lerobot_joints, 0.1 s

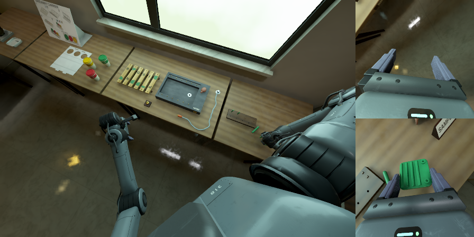R joints -29 84 -65 97 -6 -46 11, -45 -648 61, -16 -55 -82, -98 17 7, 77. L joints 18 -4 -16 87 6 -105 84, 520 116 201, 0 -2 -100, -96 28 -1, 94. Torso joints 609. Base. Camera 204 -31 915, 28 -20 -94, -57 -82 0
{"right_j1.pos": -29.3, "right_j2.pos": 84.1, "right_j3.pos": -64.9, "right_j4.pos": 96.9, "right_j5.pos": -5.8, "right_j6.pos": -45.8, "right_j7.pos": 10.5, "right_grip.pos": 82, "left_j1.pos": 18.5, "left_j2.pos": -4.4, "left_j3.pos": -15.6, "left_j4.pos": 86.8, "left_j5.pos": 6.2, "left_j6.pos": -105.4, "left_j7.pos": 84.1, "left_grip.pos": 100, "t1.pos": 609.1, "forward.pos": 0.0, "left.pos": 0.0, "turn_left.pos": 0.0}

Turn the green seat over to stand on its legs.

{"right_j1.pos": -26.6, "right_j2.pos": 74.5, "right_j3.pos": -63.1, "right_j4.pos": 92.2, "right_j5.pos": -10.4, "right_j6.pos": -64.4, "right_j7.pos": 12.1, "right_grip.pos": 71, "left_j1.pos": 18.5, "left_j2.pos": -4.5, "left_j3.pos": -15.6, "left_j4.pos": 86.8, "left_j5.pos": 6.2, "left_j6.pos": -105.4, "left_j7.pos": 84.1, "left_grip.pos": 100, "t1.pos": 609.2, "forward.pos": 0.0, "left.pos": -0.1, "turn_left.pos": 0.0}
